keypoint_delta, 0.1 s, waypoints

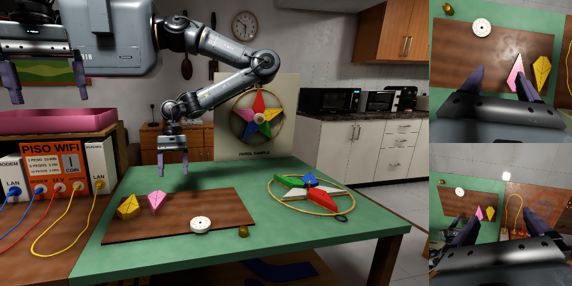R -317 18 408, 6 100 -2, -88 4 -48, 94. L -136 276 627, 7 90 -42, -99 2 -13, 68. Base. Camera 396, 0 27 96, 100 0 0

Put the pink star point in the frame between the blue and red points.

R500500499500500501500501501 L448523486501495490500498497 B500500500
